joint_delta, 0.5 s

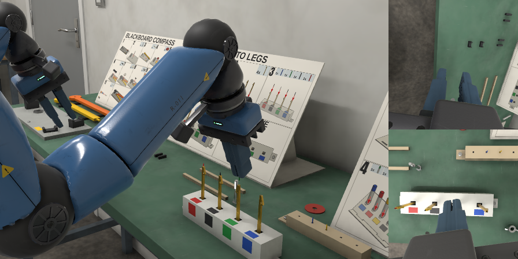R joints -15 19 103 0 -100 0, 587 -81 136, 37 10 -93, 26 -97 0, 1. L joints 17 -9 141 3 -107 75, 408 302 158, 43 7 -90, 90 -2 43, 22. Torso joints 672. Base. Camera 153 -605 416, 52 80 -30, 84 -54 0

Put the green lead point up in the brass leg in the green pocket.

R500497499501502499499 B500500500
